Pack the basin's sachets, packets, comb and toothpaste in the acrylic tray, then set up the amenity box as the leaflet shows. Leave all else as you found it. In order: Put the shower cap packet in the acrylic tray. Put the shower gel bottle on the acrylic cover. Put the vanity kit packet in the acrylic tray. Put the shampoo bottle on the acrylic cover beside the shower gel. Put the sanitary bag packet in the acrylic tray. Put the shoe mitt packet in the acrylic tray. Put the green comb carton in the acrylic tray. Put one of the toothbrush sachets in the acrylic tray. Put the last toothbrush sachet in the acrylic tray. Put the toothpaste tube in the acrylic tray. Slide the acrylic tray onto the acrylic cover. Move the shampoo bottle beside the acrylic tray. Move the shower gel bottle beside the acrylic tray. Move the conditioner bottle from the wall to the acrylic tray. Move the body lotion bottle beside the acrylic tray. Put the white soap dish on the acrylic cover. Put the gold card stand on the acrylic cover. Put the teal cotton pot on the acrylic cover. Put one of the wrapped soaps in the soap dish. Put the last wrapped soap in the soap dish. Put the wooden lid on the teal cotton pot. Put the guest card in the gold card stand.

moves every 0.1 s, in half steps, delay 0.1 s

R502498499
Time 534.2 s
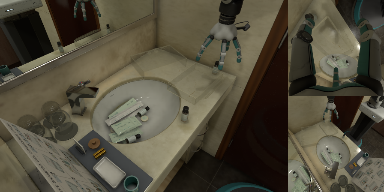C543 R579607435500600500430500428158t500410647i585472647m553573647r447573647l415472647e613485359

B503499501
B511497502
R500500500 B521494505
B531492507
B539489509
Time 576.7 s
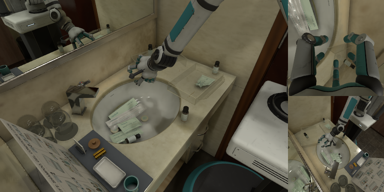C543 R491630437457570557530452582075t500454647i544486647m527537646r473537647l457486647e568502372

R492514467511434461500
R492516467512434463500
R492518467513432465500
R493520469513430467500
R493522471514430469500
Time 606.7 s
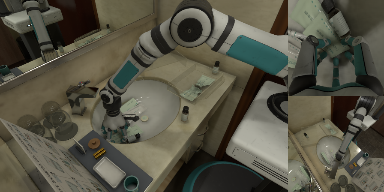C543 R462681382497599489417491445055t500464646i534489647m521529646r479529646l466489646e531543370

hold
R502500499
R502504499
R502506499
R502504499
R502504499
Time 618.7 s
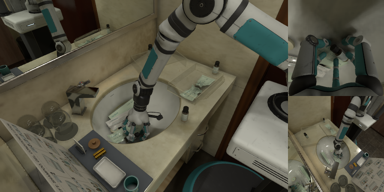C543 R484682386482596477418472450057t500466645i535489646m523530647r478531647l464488646e540533380

Rt500508501i491502501m493491500r506491500l510503500
R501506498t500500501i490503501m493491500r507491500l511503500
Rt500496501i489503500m500501500r500501500l511503500
Ri489504500r500502499l512504500
Ri489504500l512504500
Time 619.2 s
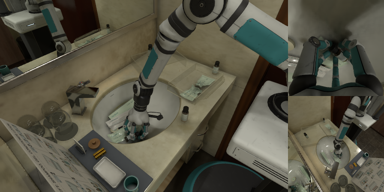C543 R484683386482596477418472450045t500469645i521493647m519524647r481524647l479493647e540533380

Rt500502500i497501498m493493498r506494498l504501497
Rt500504499i497501496m491490496r508490497l504501495
Rt500505499i497501495
Ri497501497
hold
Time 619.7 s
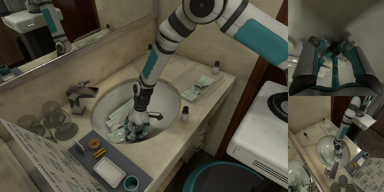C543 R485683386482596477418472450039t500470645i517494644m518519646r482519646l483493645e540533380

hold
hold
hold
R499500496
R499498496
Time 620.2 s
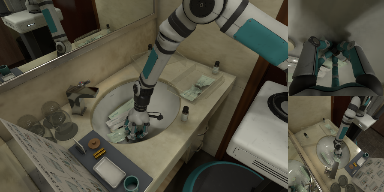C543 R485683386482596477418472450039t500470645i517494644m518519646r482519646l482493645e540533380

R499496496
hold
R501498498t500504499i497502498m492495497r508496497l504502498
Rt500505498i495502498m491494496r509494496l505503497
Rt500506498i494502497m491493496r510493495l506503497
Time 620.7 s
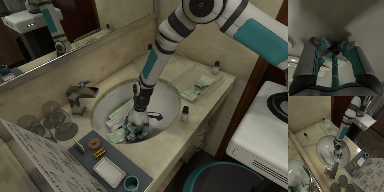C543 R484682386481595477418471450038t500471645i517494644m518519646r481519646l483494645e540533380

Rt500506498i493502497m490492495r511492495l508503496
Rt500507497i492503496m489491494r512491494l509503496
Rt500508497i491503495m488490493r512490493l510504495
Rt500509497i490503495m488489493r513490493
Rl510503494
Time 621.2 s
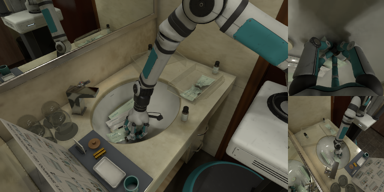C543 R484682386481595476418471450036t500473645i516495644m518517646r482517646l484495644e540533380

hold
Rm487491494r513491494l511503495
R502496499
R502474499
R502450499500504500500t500509496i489503494m487491493r513490493l511503494
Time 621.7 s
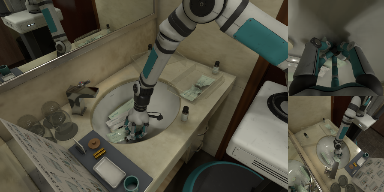C543 R484682386481595476418471450033t500474645i516496644m518515646r482516646l484496645e540532380

R502432499502522501500
R504426501502544501500
R504424505502564501500
R505428511501574504500
R505434524500578508500
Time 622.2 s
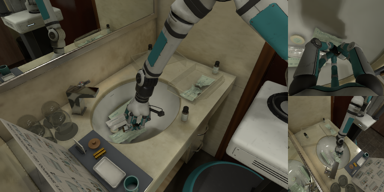C543 R484664387473595487406471482029t500476644i515498644m517514645r482513645l485498644e548518375

R506442536499578511500m487492494
R507450544497578511500
R508458548496578514500
R507462552494578516500
R507466552494574516500
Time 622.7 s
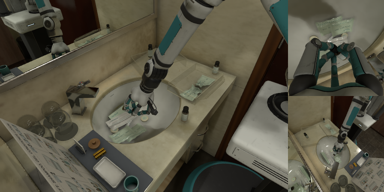C543 R485649399460591511426461555029t500476644i515498644m517513646r482512645l485498644e560506370

R506474542496556514500
R505482530497540511500
R505486524497532511500
R504486522497528511500
R505486524497530511500
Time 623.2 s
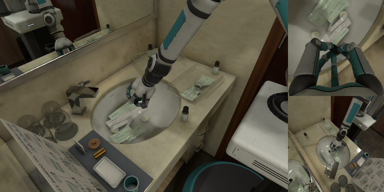C543 R486644408458588524457458580029t500476644i515498644m518513646r482512645l485498644e563504370

R506480534497546518500
R508472548495562525500
R508468556492570529500i490500495m486493493l510500495
R507468558493572533500
R504468557494572535500
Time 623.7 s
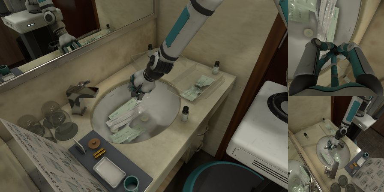C543 R487638419457581540508459591029t500476644i515498644m517513646r482512645l485498644e564503370

R504468557494570537500
R506468557495568541500
R506468557496566543500
R506468557497564545500
R506468557497564547500
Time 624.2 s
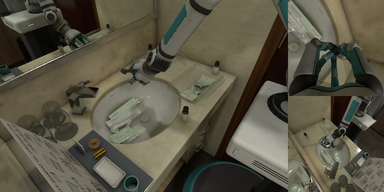C543 R488630435462569562572479566029t500476644i515498644m517513646r482512645l485498644e564503370

R506468557498562549500
R504468557499560552500
R507468558501560554500
R506468557504558555500
R506470557504556555500
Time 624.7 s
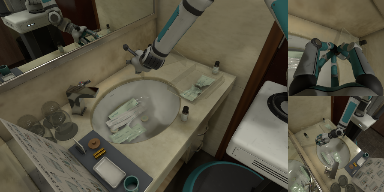C543 R489622451474555580596522517029t500476644i515498644m517513646r482512645l485498644e561506373

R504470557506554557500
R504470557509552560500
R504470555512550561500m485493492r514495494
R506468555512548561500
R506470555514548563500
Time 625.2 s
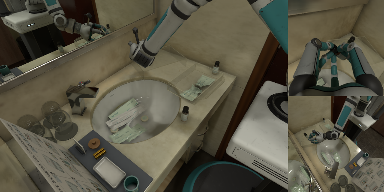C543 R490613468492537593564573476029t500476644i515498644m517513646r482512645l485498644e555513378

R504478557517546564500
R504488557518544561500
R504514543519540557500
R502540522517534551500
R500548506513524536500
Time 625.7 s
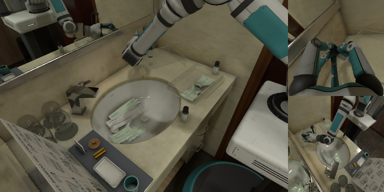C543 R492614481513524596506597475029t500476644i515498644m517513646r482512645l485498644e546526384

R501538502508514521500
R502522499
hold
hold
hold
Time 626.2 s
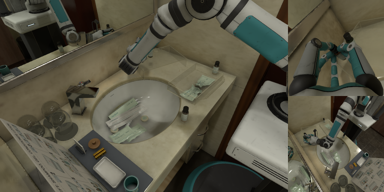C543 R491619481517521596496598479029t500476644i515498644m517513646r482512645l485498644e543532385

hold
R502502499494500502500
R502508499490500501500
R502510499487500500500
R500510500489500499500
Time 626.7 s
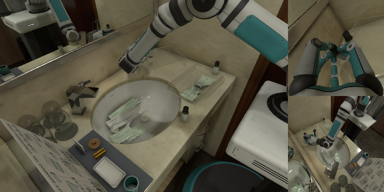C543 R491621480517527595496596473029t500476644i515498644m517513646r482512645l485498644e543532385

R502508499494500500500
R502508499
R504504499
hold
hold
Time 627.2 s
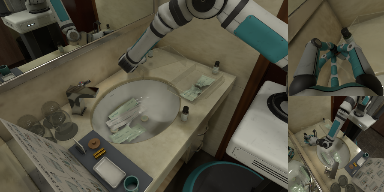C543 R491623480517530594496595470029t500476644i515498644m517513645r482512645l485498644e543532386

Rt500506498r514496494l510499495
R502500501t500504498i492500496m488494494r510496496l508499496
Rt500502499i497500499m496498498r504499499l503500499
Rt500500499i501500500m500501500r500501500l499500500
Rt500499500r499501500
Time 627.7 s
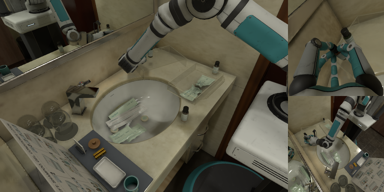C543 R491623480517530594496595471029t500475645i515498644m518513645r482512645l485497644e543532386

Rm501501500l499500500
Rt500499500i501500500m501502500r499502500
Rt500497500i503499500m502503500r498503500l497499500
Rt500492501i510496501m504509501r496509501l490496501
Rt500486501i516493502m504513501r496513501l484493501
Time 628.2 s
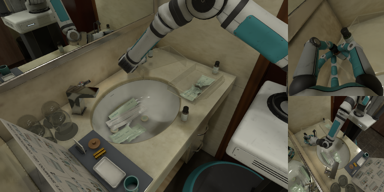C543 R491623480517530594496595470035t500472645i518497644m519515645r480515645l482497644e543532386

Rt500489501i516493502m503513501r497513501l484493502
Rt500494501i511494502r499510501
Rt500500501i506497501m501505500l494497501
Rt500502500
Rt500502500m500502500
Rr500501500
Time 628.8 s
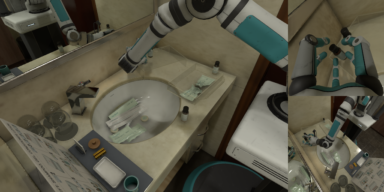C543 R491623480517530594496595470060t500462646i536489647m523530646r477530647l464489646e543532386

hold
R502498499
R502496493
R500494485
R498490480
R500488477
R498474471
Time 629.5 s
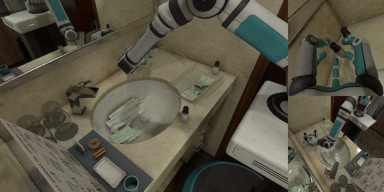C543 R490622477517530594496595470060t500462647i536489647m522531646r477531647l464489646e543531384

R496462464
R497454470
R502458485
R503474495
hold
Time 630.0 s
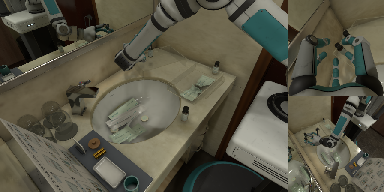C543 R490613470517530594496595470060t500462647i536489647m522531646r477531647l464489646e546524379

hold
hold
R503504491494488495500t500496500i504498500m502503500r498503500l496499500
R506512477490474488500t500493500i507497500m504506500r496506500l493497500
R511520459484460482500t500492500i508497500m505507500r495507500l492497500
R511528447477448478500i506498500
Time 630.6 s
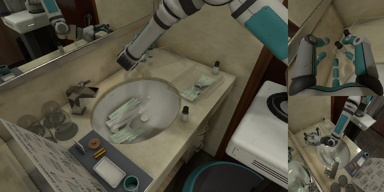C543 R489615467507534594506594466069t500457647i540487647m525534647r475534647l460487646e549518377

R513536438472438475500t500497500
R514540433469434474500
R514544427467434472500
R513544425467432472500
R513546425466432470500
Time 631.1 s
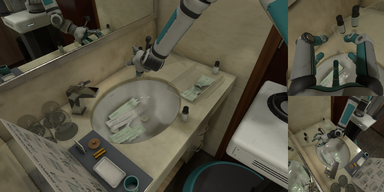C543 R491625451472556578545579459078t500453647i545485647m528538647r472538647l456485646e561507374

R512544428469436472500
R510536441474448476500
R508526456480458481500
R504522465484464482500
R504520465487468483500
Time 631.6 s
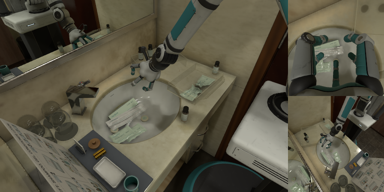C543 R493637432457581539581554477078t500453647i545485647m528538647r472538647l456485646e568502375

R504520470487472483500
R503518474490474486500
R503516476490474486500
R503516476490474486500
R503518476492476486500
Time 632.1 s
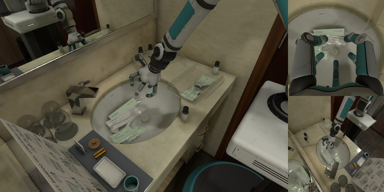C543 R493642424461590521591541493078t500453647i545485647m528538647r472538647l456485646e567504377

R502530466489464478500
R502544456484448467500
R502556451484438459500
R502560451488436458500
R502556458492440459500
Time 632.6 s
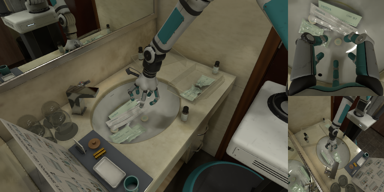C543 R494653413481598499595519527078t500453647i545485647m528538647r472538647l456485646e559511380

R502550466494448460500
R502542472496462472500
R502534479497478484500
R502520487500490494500
R503508495
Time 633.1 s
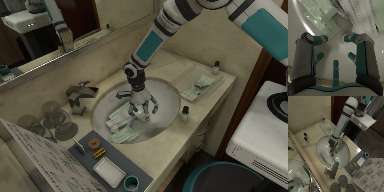C543 R495666404514599492577494563078t500453647i545485647m528538647r472538647l456485646e544526380

R502500499500500500500
R502498499
hold
hold
R496518495506508498500t500501500i499500500r501499500
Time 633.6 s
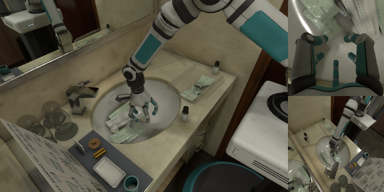C543 R495667404514599493577494564078t500453647i545485647m528538647r472538647l456485646e544526380

R491538490512514497500t500502500i497501500m498498500r502498500l502501500
R490554488513514494500t500506499i492503498m495493498r505493498l508503498
R493556492512512497500t500501500i499501500m499499500r501499500l501500500
R496546495i501500500
R499530496m502502501l497499501
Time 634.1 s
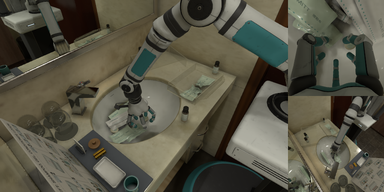C543 R493680402518598500583485555072t500456646i541487646m526535646r474535646l458486646e537535378

R494516493496502507500
R488508489493502512500
R486502487490502515500
R488502489490502515500
R491504490489502518500
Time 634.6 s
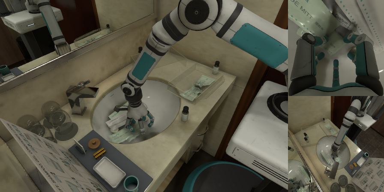C543 R489683399508599494584497554073t500455647i542486646m527536647r474536647l457486646e537536380

R491506492489502518500
R494508495
R498508499499500502500
R501504498501498498500
R502502499
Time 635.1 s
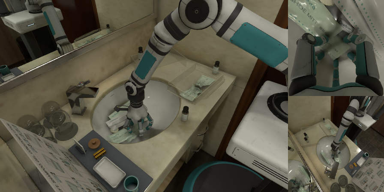C543 R487685398501599489585505553074t500455647i542486646m527536647r474536646l457486646e538537381

hold
hold
hold
R504490499t500501500i499500500m499499500r501499500l501500500
R504482499t500505500i496501500m497496500r503496500l504502500
R505482503500502500500
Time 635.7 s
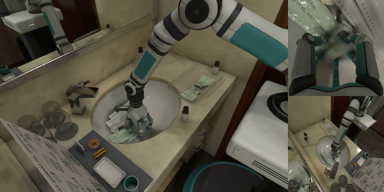C543 R488683397501599489584505554071t500456647i541487646m526535647r474535646l458486646e538536381

R509488508498504499500t500505500i496501500m497496500r503496500l505502500
R511496509498504499500t500505500i496501500m497496500r503496500l505501500
R511502507t500501500i499500500m499499500r501499500l501500500
R507506504500502500500t500504499i494502499m496495499r504495499l506502499
R504510501t500501500i499500500m499499500r501499500l501500500
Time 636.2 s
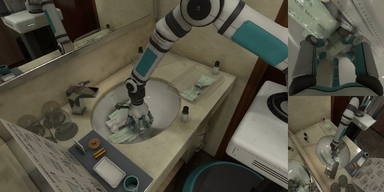C543 R489683399502599488586504551060t500462647i537488646m522531647r478531646l463488646e539535382

R502512499i499501500m499499500r501499500l502500500
R502512499t500505499i494502498m496495498r504495498l506502498
Rt500500501i500500501m500501500r500501500l500500501
Rm501502501r499501501l499500501
Rl497499501
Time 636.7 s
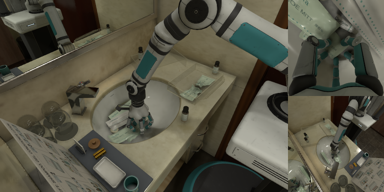C543 R489685399502599488586504551052t500465646i533489646m520527646r481527645l468489646e538537382

Ri501500500r498502501
Rt500499500r498502501
Rm501501500r498503501
Rt500500499r497503501
Rm502502500
hold
R502502499500500500500t500504500i497501500m498497500r501498501l503501500
